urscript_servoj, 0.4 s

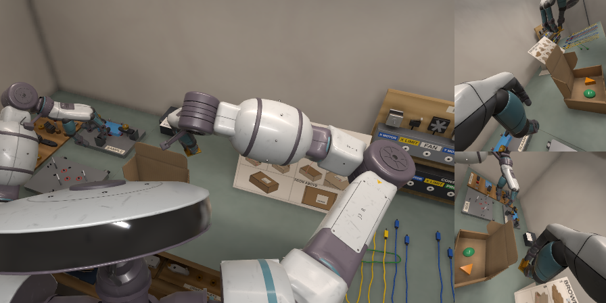R joints 110 45 -71 129 57 -89 46, 638 -76 317, 19 -19 -96, 88 47 8, 7, tips 20 41 153, 30 69 155, 6 68 155. L joints 70 29 -9 84 79 -96 -47, 800 253 209, 8 -23 -97, -33 91 -25, 24, tips 21 -27 153, 22 -89 154, 8 -54 93. Torso joints 472. Base. Camera -145 -117 1009, 73 -6 -68, -6 -100 3
servoj([1.9237, 0.7907, -1.2477, 2.2451, 0.9892, -1.5471, 0.8105]) # right
rq_move(239) # right
set_thumb([0.020, 0.041, 0.153]) # right
set_index([0.030, 0.069, 0.155]) # right
set_middle([0.006, 0.068, 0.155]) # right
servoj([1.2209, 0.5054, -0.1612, 1.4617, 1.3713, -1.6680, -0.8139]) # left
rq_move(204) # left
set_thumb([0.021, -0.027, 0.153]) # left
set_index([0.022, -0.089, 0.154]) # left
set_middle([0.008, -0.054, 0.093]) # left
set_torso([0.472])
set_base([0.000, 0.000, 0.0000])

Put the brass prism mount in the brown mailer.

servoj([1.8894, 0.7719, -1.2355, 2.3720, 1.0279, -1.4840, 0.7469]) # right
rq_move(255) # right
set_thumb([0.023, 0.057, 0.149]) # right
set_index([0.030, 0.060, 0.151]) # right
set_middle([0.007, 0.064, 0.153]) # right
servoj([1.2216, 0.5051, -0.1623, 1.4609, 1.3699, -1.6677, -0.8143]) # left
set_thumb([0.022, -0.027, 0.153]) # left
set_middle([0.009, -0.054, 0.093]) # left
set_base([0.000, 0.000, -0.0002])
